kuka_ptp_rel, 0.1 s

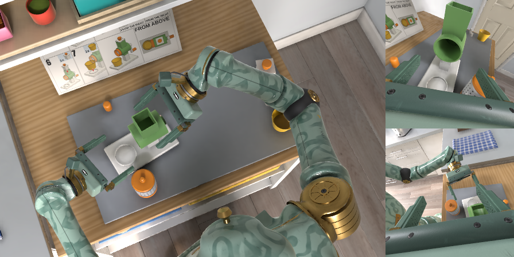R joints 53 33 -29 114 123 -98 11, 431 -69 1228, 7 82 -57, 99 -13 -7, 98. L joints 25 5 -8 82 106 -100 138, 486 32 1011, 8 -94 -34, -100 -9 1, 110. Torso joints 439. Base. Camera 109 57 2292, 23 -18 -96, -61 -79 0

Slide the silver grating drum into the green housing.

R: PTP_REL {A1 -1.59, A2 0.33, A3 -2.42, A4 3.84, A5 -5.11, A6 0.36, A7 3.91}
L: PTP_REL {A1 0.01, A2 -0.03, A3 -0.03, A4 0.03, A5 -0.07, A6 0.03, A7 0.04}
